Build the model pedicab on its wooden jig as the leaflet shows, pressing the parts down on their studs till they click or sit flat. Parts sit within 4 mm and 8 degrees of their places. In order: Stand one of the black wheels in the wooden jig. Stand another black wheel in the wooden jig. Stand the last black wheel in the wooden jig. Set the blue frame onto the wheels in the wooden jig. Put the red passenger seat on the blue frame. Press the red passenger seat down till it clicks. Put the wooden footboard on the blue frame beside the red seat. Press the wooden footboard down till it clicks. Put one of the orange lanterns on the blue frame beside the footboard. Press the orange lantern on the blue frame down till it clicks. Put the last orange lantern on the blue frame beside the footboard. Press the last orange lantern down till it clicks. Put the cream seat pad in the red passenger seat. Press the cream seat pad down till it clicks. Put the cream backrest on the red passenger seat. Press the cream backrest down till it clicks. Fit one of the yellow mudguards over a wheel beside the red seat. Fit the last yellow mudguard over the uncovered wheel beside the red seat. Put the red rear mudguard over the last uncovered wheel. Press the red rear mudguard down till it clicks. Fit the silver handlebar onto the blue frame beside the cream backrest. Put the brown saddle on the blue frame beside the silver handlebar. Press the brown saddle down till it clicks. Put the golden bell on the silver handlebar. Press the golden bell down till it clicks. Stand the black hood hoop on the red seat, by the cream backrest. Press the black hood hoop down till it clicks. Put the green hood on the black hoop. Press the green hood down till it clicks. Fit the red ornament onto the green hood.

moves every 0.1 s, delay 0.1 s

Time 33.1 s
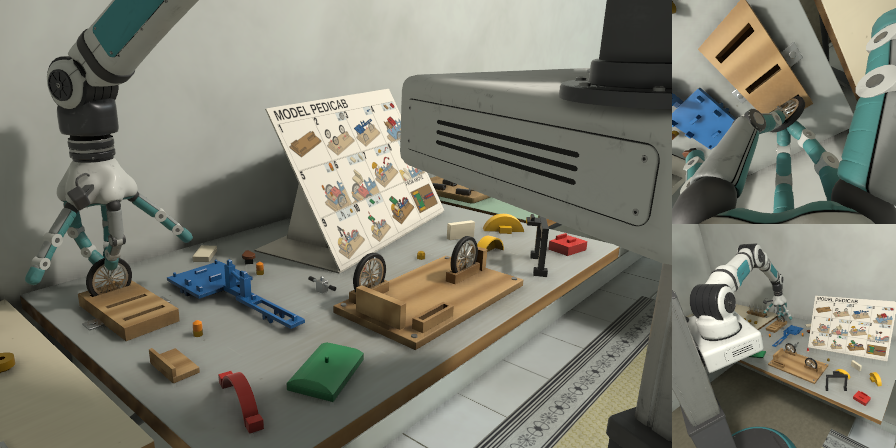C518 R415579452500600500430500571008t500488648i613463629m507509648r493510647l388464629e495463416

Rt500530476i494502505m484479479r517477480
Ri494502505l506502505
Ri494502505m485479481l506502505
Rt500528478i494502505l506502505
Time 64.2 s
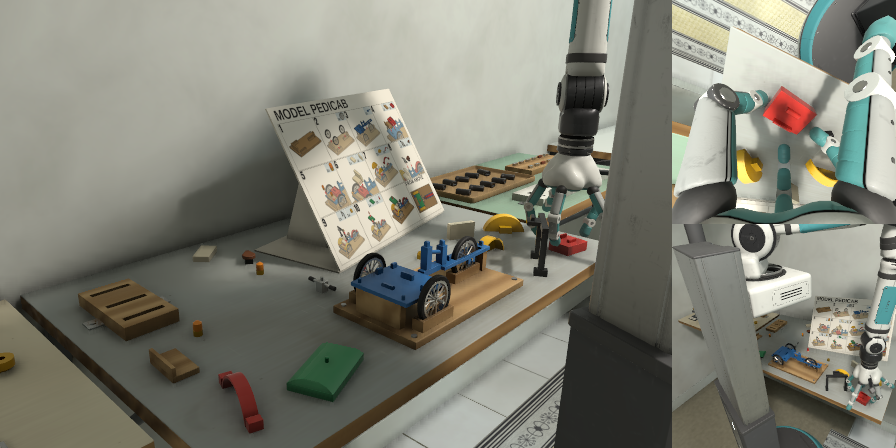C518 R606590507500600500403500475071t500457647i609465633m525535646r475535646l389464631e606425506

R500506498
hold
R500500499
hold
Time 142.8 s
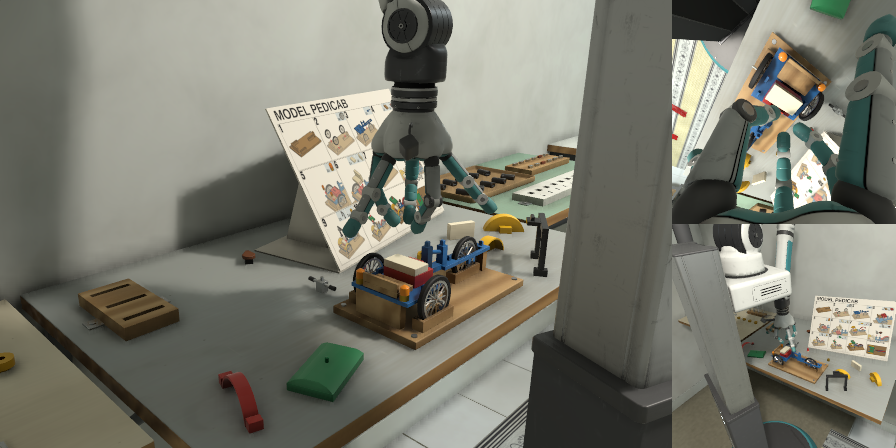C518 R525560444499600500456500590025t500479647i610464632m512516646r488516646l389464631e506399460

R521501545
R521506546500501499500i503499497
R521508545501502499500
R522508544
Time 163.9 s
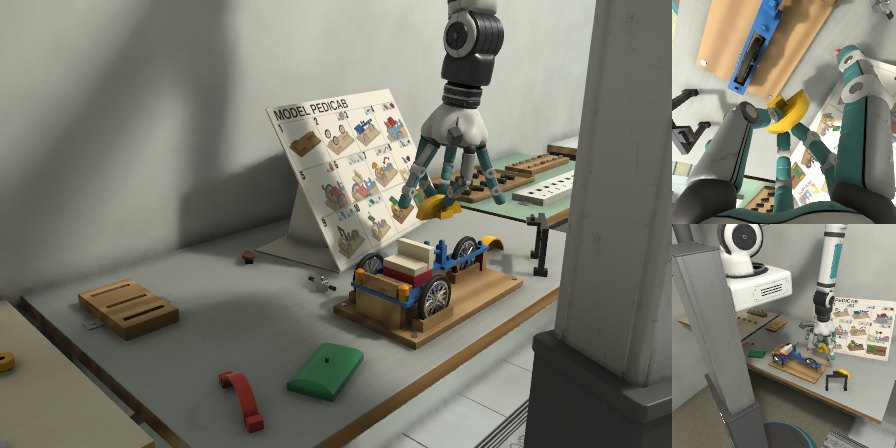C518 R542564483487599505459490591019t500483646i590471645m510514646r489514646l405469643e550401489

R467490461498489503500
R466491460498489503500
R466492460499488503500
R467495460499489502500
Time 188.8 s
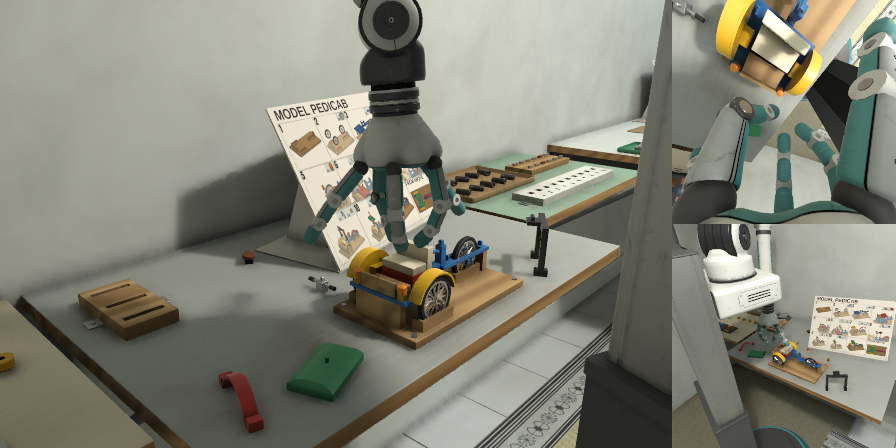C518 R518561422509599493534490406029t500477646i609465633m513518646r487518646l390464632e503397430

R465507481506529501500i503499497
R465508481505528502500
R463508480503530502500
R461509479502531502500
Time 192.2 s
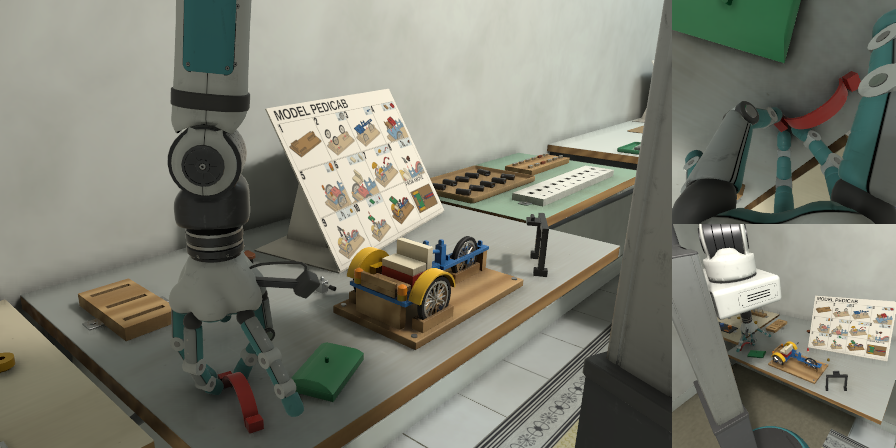C518 R467593397500600500411500453019t500483646i613464629m510514647r490514647l387463629e488431397

Rt500504498i498500502m498497498r502497498l502501502
Rt500507496i496501504m497495496r503495496l506502505
Rt500508495i494502505m496494496r504494496l506502505
Rt500509496i494502505l506502505
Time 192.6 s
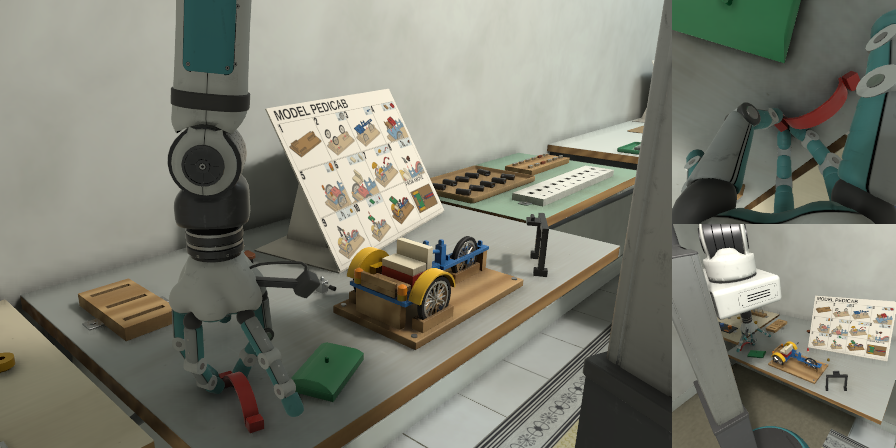C518 R467593397500600500411500453015t500484646i611464630m509512646r491513646l389464631e488431397

Rt500508496i494502505l506502505
Ri494502505m497494497l506502505
Ri494502504r502494497l506502504
R502492501500501500500i494502504m498494497l506502504
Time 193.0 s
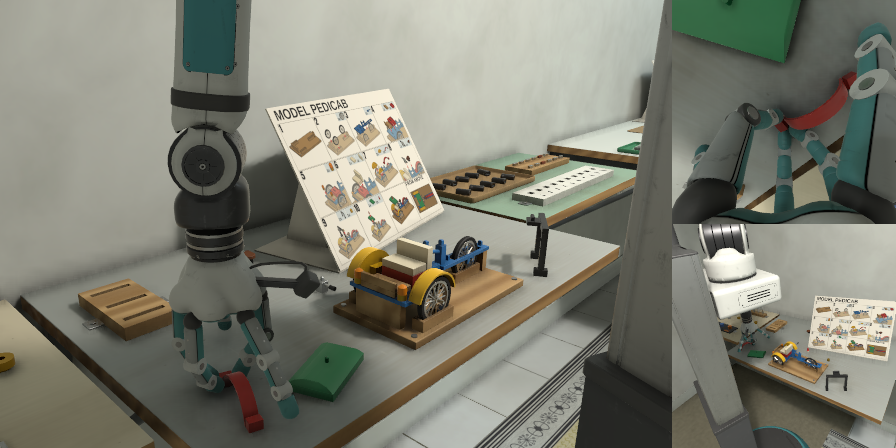C518 R467593397500600500411500453014t500485646i604466636m508512646r492512646l396467637e488431397

R504479502500503500500i494502504l507502504
R511470508499506501500i493502504l507502504
R522467518499511500500i493502504l506502503
R531469527500514500500i494502503l505502503
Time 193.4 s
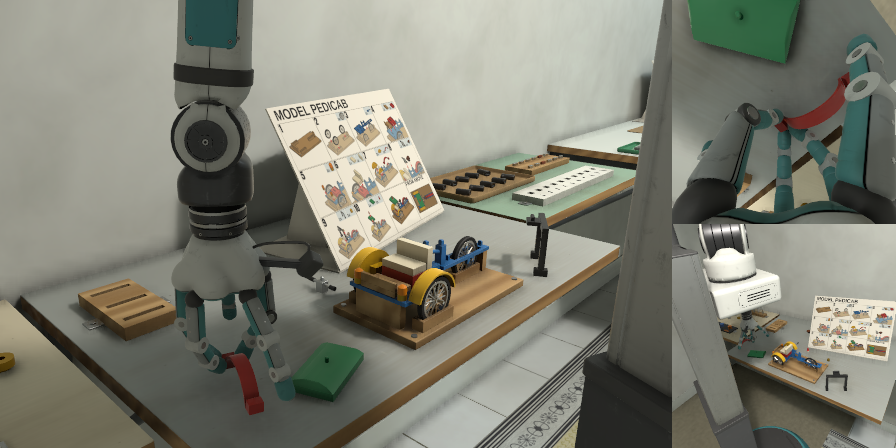C518 R469586398500600500409500458014t500485646i597469641m508512646r492512646l404469642e489423399

R535473531500515500500i495502503l504501502
R538477532500515500500
R539480532500515500500
R540481533499516499500
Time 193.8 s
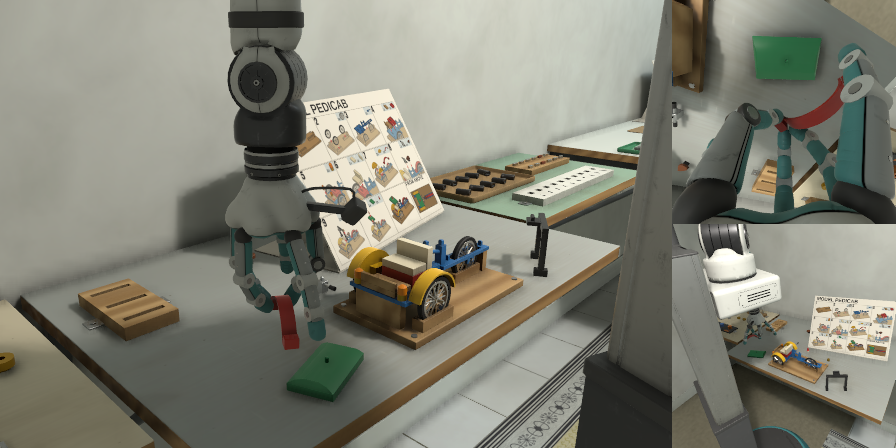C518 R483574411500600500402500478014t500485646i590471645m508512646r492512646l409471645e493410410

R540482533499516499500
R540483534500515500500
R540485534500515500500m499493497r501494498l501501500
R540487534500515500500
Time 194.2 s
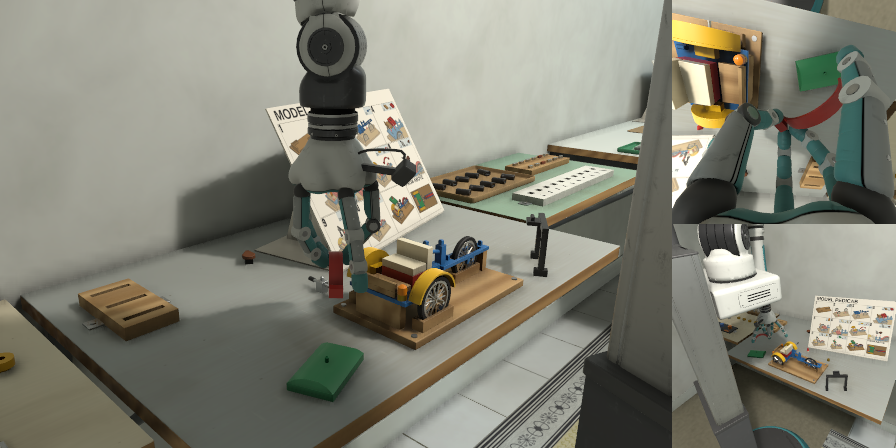C518 R501566426500600499400500502014t500485646i590471645m508512646r492512646l410471645e500402427

R541489534500515499500
R541491535501516499500
R542493535501516499500
R541495534501515500500
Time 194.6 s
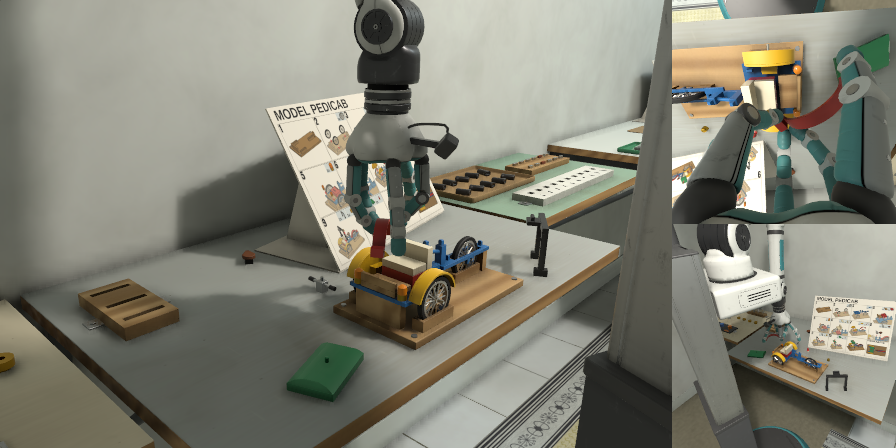C518 R518562441500600499403500525014t500485646i590471645m509512646r491512646l411472645e512398446

R541498534500515500500
R542500535500515499500
R542501535501515499500
R541503535501515499500
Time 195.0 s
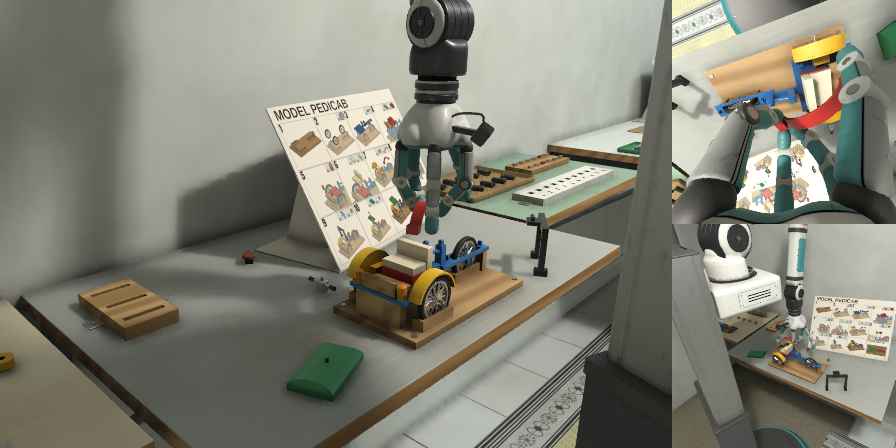C518 R536561456500600498411501546014t500485646i590471645m509512646r491512646l411472645e531397465

R540506534500515499500
R536511530500514500500
R528517524501513500500t500509495
R518520515501509499500
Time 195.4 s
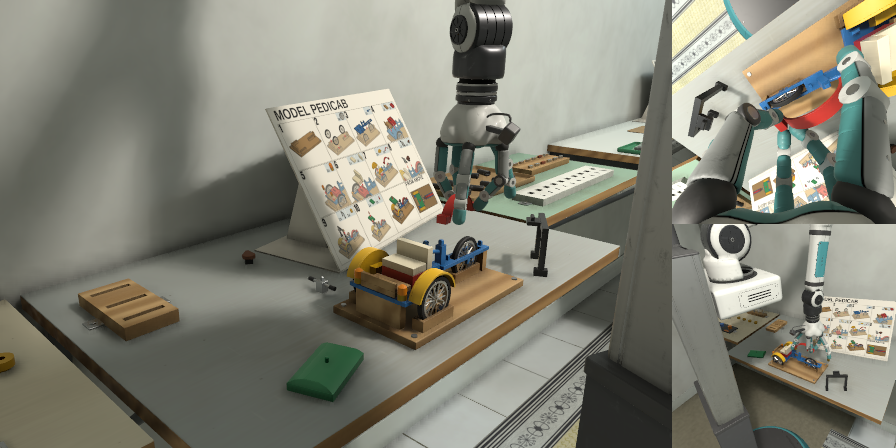C518 R553564471500600498424501565014t500485646i590471645m509512646r491512646l411472645e552399477

R508520506500504499500
R502515501
R500507500501501500500
R500501499
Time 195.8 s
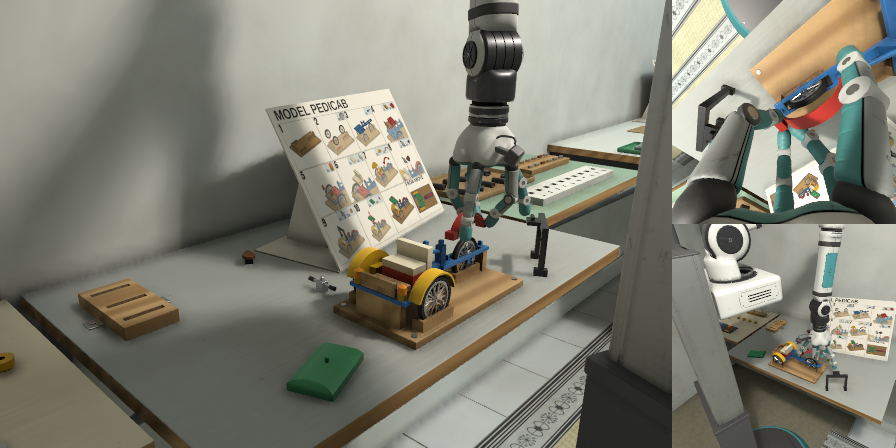C518 R558572475500600498430502571014t500485646i590471645m509512646r491512646l411472645e556408482

hold
hold
hold
R497501501r501493497
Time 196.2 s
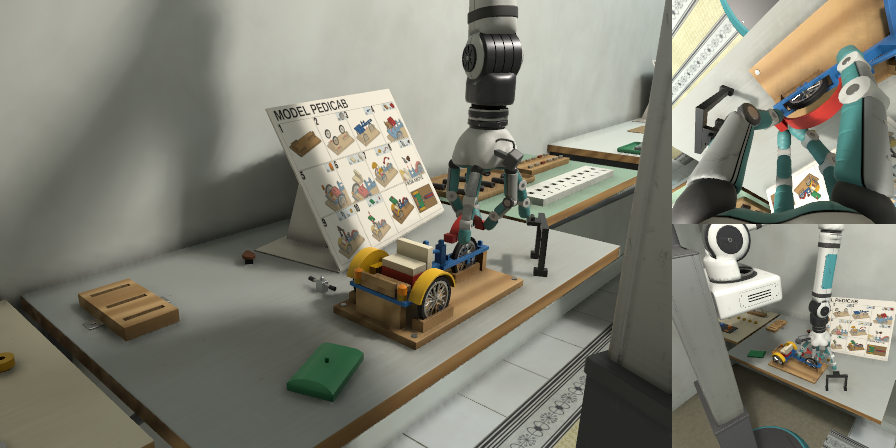C518 R558573475500600499430501572014t500485646i590471645m509512646r491512646l411472645e556408482

R495503502500501500500
R496506501
R499509500
R501509500
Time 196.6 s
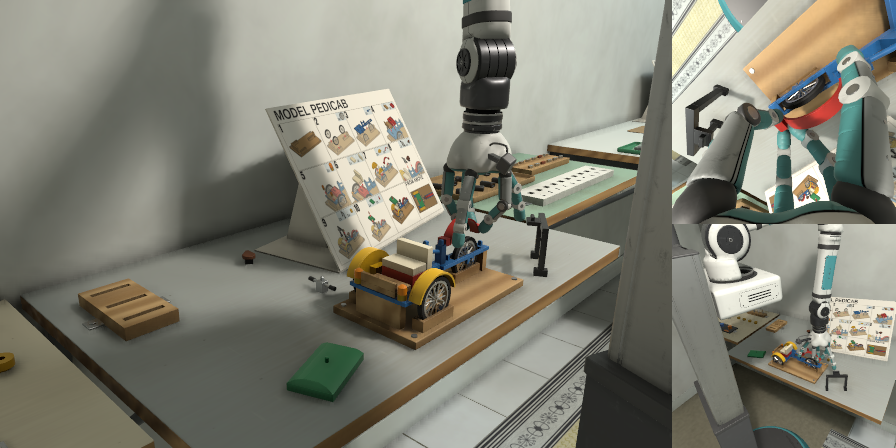C518 R556575476501600499431501572014t500485646i590471645m509512646r491512646l411472645e554410482

R501506500
hold
R501500499
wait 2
Rm499494498l502500501
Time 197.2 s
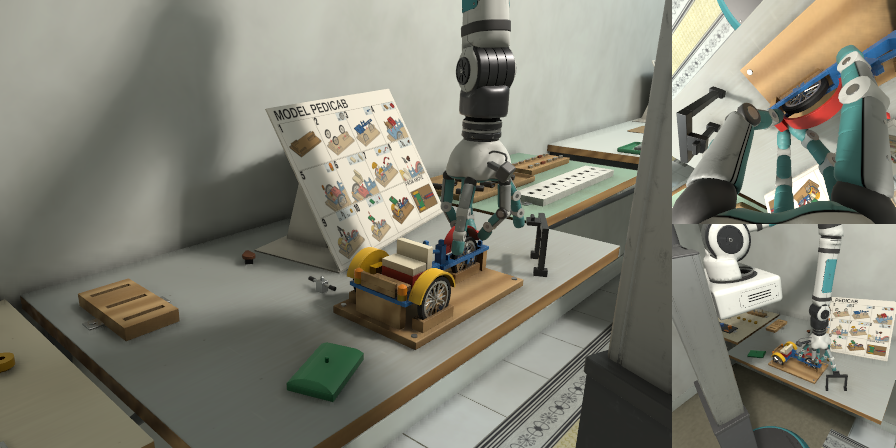C518 R556577476500600499431501572014t500485646i590471645m509512646r491512646l411472645e554413483

hold
hold
Rm498494497
hold
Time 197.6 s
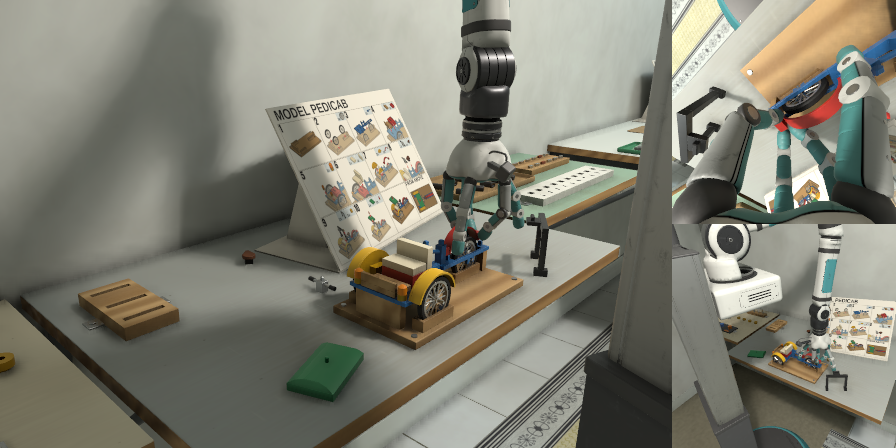C518 R556577476500600499431501572015t500485646i590471645m509512647r491512646l412472646e554413483

hold
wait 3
Rl501500500
Rl506502502
hold
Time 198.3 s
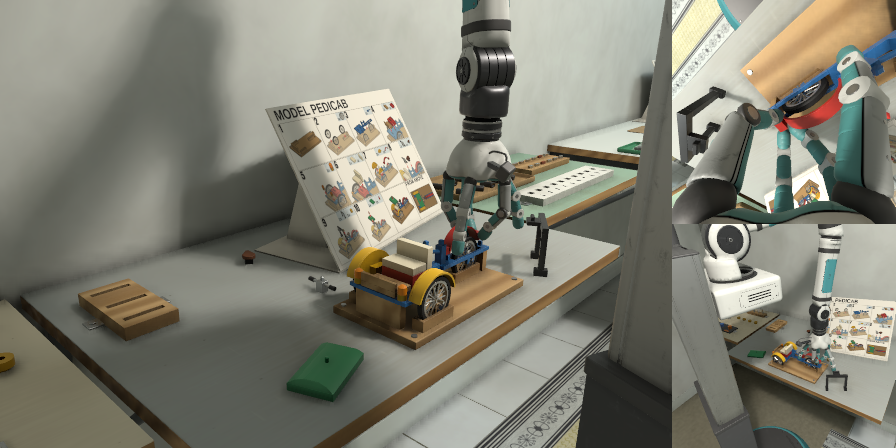C518 R556577476500600499431501572014t500485646i590471645m509512647r491512646l414472646e554413483

Rl506502502
Rl505502502
Rl505502501
hold
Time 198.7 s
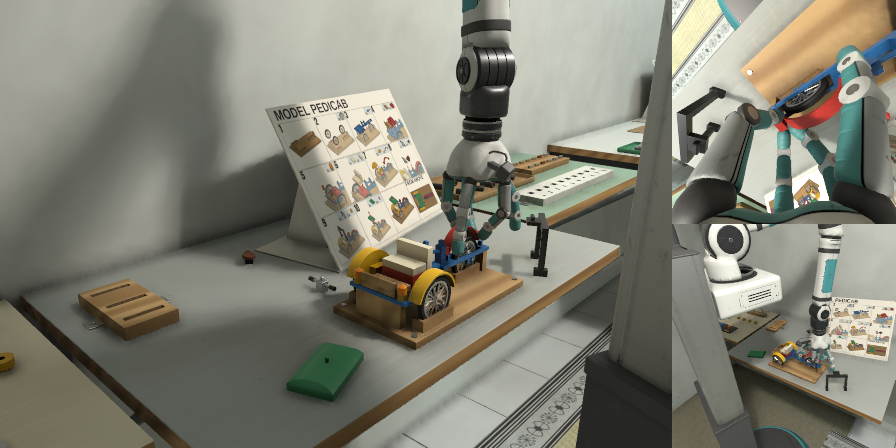C518 R556577476500600499431501572014t500485646i590471645m509512647r491512646l420474648e554413483

hold
hold
R504500499499499502500
R507501498499498504500
R506501499
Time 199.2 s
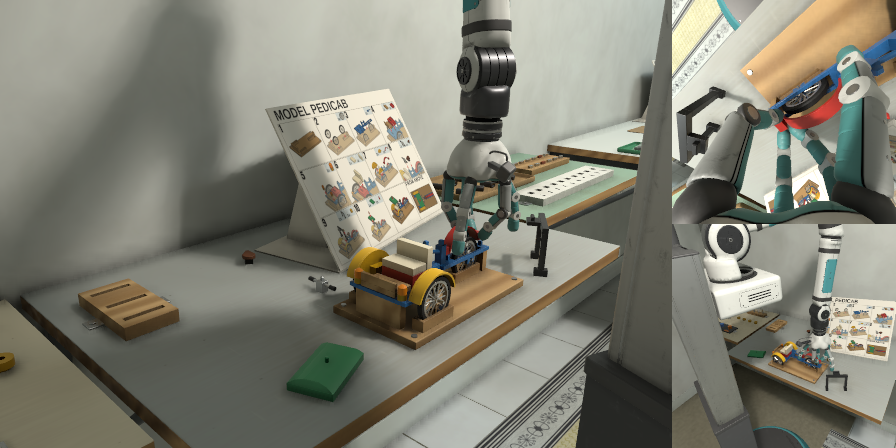C518 R556577476499600499430501572014t500485646i590471645m509512647r491512646l423475649e555413483

R503501499
R501503499
R500504499
hold
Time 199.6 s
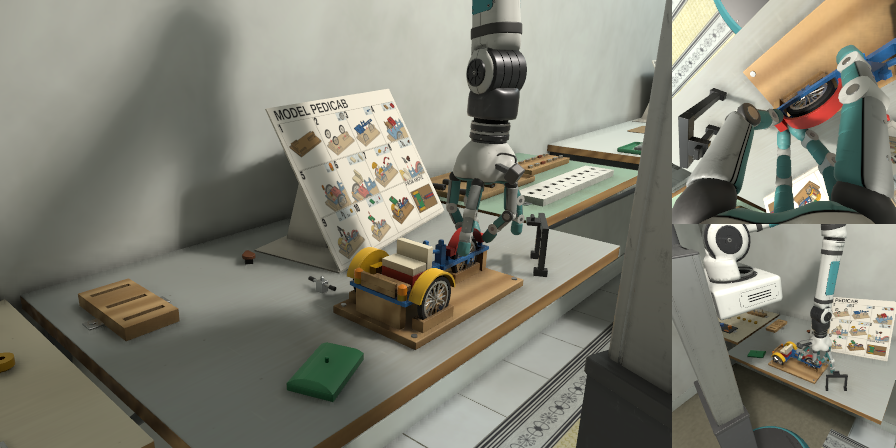C518 R558578475497600498430499571014t500485646i590471645m509512647r491512646l423475649e558414484

hold
hold
R501502499
R501503499
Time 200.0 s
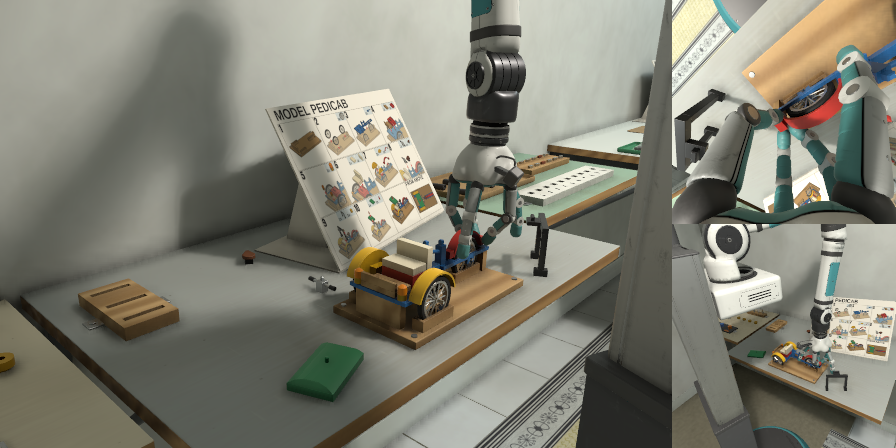C518 R558579475497600498430499571014t500485646i590471645m509512647r491512646l423475649e558415484

R501502500
hold
hold
Rt500497500m501502500r499502500l503501501
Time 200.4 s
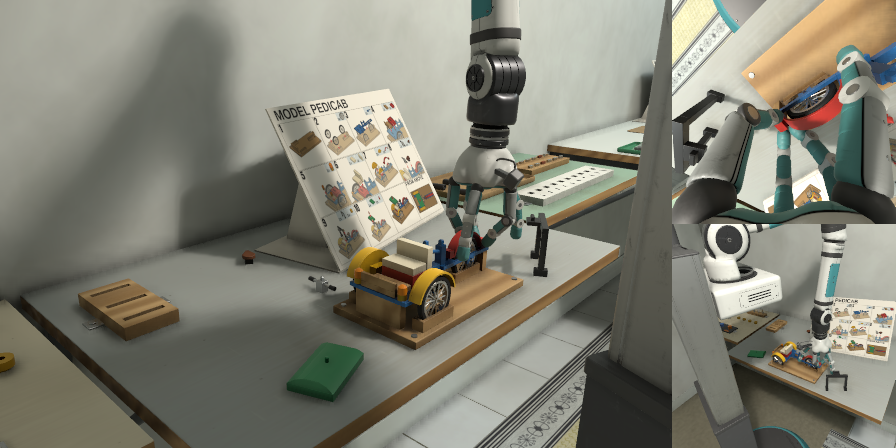C518 R558580475497600498430499571014t500485646i590471645m509512646r491512646l423475649e558416484

hold
Rt500496500m502502500
Rt500496500m502502500r498502500
Rt500496500l501500500
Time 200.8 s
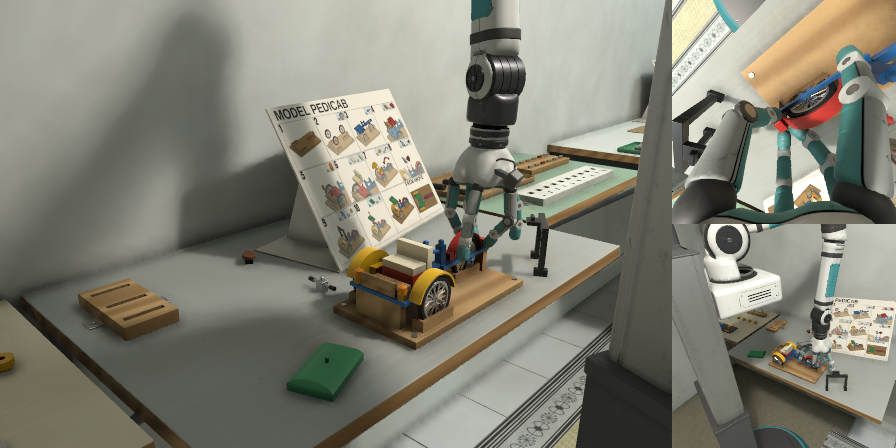C518 R558580475497600498430499571019t500482646i590471645m510514646r490514646l426476649e558416484

Rt500496500m502502500r498502500
Rt500497501r499502500l501500500
Rm502502500r499502500l501500500
Rm501502500r499502500
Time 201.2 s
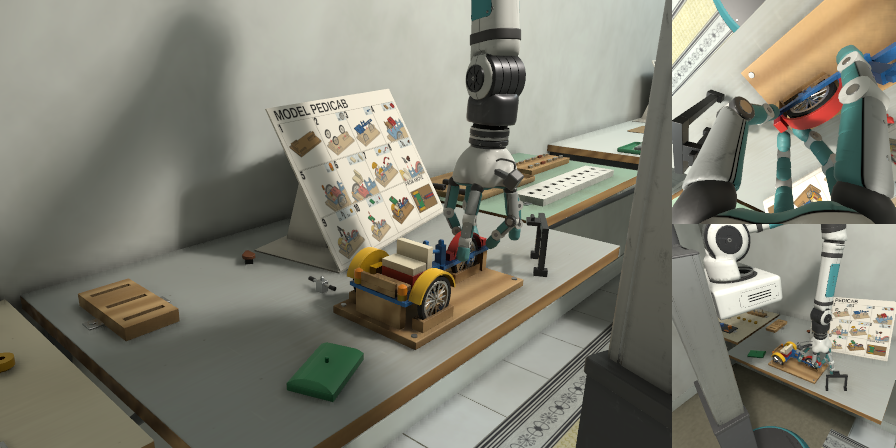C518 R558580475497600498430499571027t500476647i590471645m512516646r488516646l427476649e558416484

Rm502502500r498502500
Rm502503500r498503500l501501500
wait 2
R501496499l501500500
R501492499
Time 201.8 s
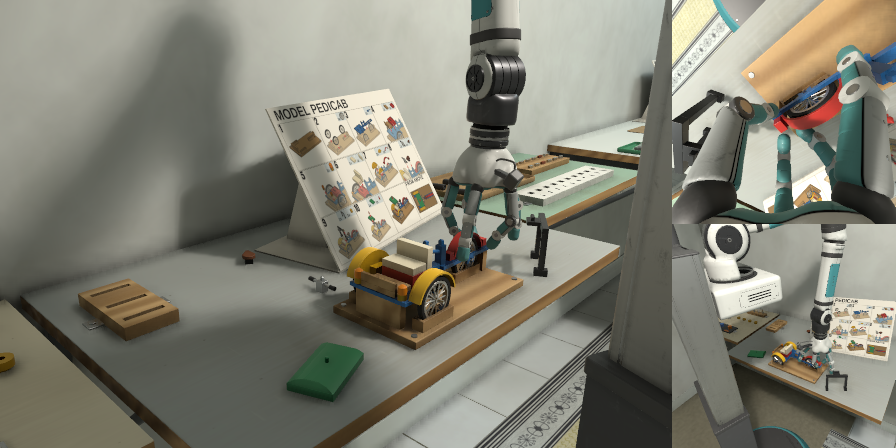C518 R558580475497600498430499571032t500476647i590471645m514519646r486519646l428477649e558416484

R500487499l501500500
R501483499l501500500
R501482499
R501483499l501500500
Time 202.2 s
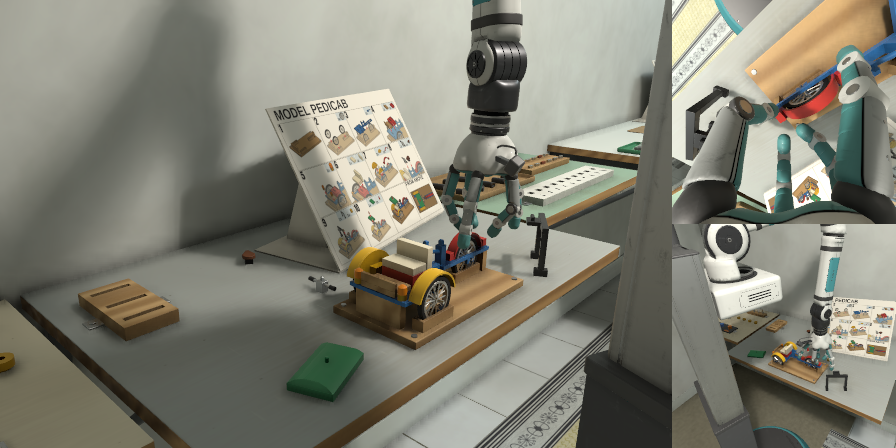C518 R558574476497600498430499571033t500476647i590471645m514520646r486519646l429477649e558411483

R501489499
hold
Rl501500500
R500500500
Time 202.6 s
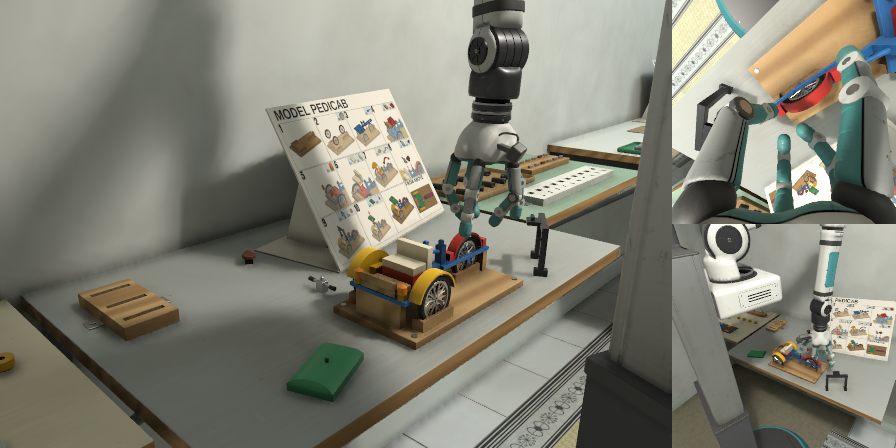C518 R558570475497600498430499571033t500476647i590471645m514520646r486519646l430477649e559406482

hold
R500500498t500503499i523492484m499499500r500499500l473491491
R496499494t500506499m497496500r502497500l457486480
R492499489501500499500t500509500m495494501r504494501
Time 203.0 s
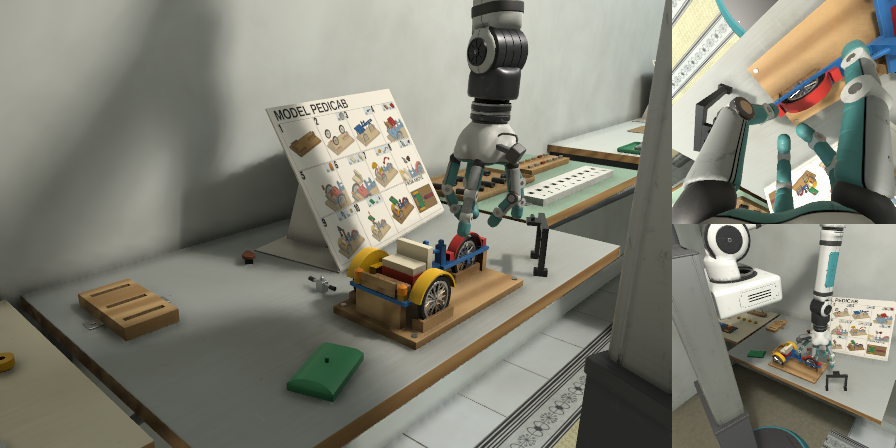C518 R557571475497600498430499571031t500477647i601467639m514519646r486519646l417473647e558406482

R490499487t500511500m494492500r506492500
R489499486501500498500t500504500m494492500r507491500
R489499487t500505500m496495500r504495500
R490499488501496499500t500501499m499499499r501499499l499500499
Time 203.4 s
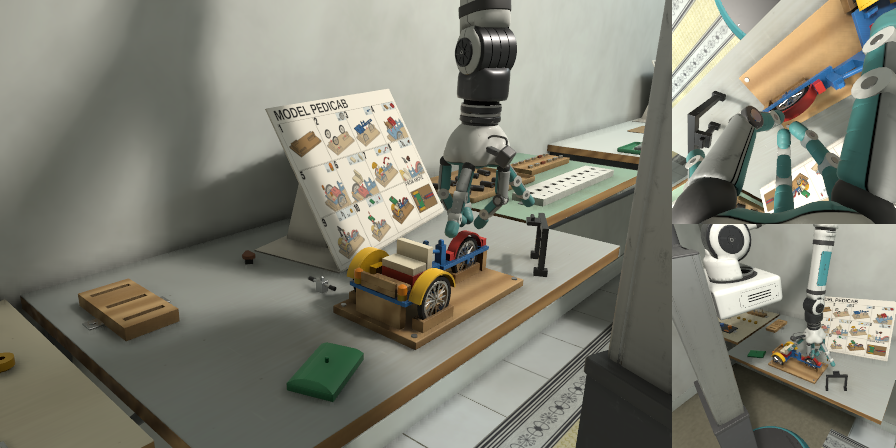C518 R552570470500600500430500571011t500487646i612463630m508511647r492511647l388463630e551406480

R495499492501478500500t500508496i499500501m496495496r503495496l501500500
R499499497500459500500t500501500i501500499m499498500r501498500l499500499
R501499499500450500500t500504498i500501500m497495498r504496498l501500501
R501499500500448500500t500510494i497501503m493491494r508491494l504502504
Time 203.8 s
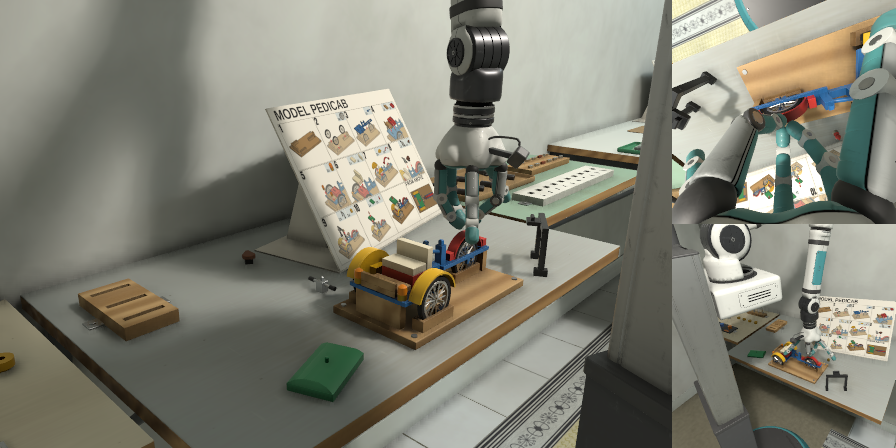C518 R550570467500600500407500537005t500491645i612463630m507508646r493508646l388463630e546407478

R501499500500448500500t500517488i494502505m489486488r511486488l506502505
R501500500500448500500t500496503i503499497m500503501r500502501l498500498
R501500499500448500500r500503502
R502499499500452500500m500503502r500503502
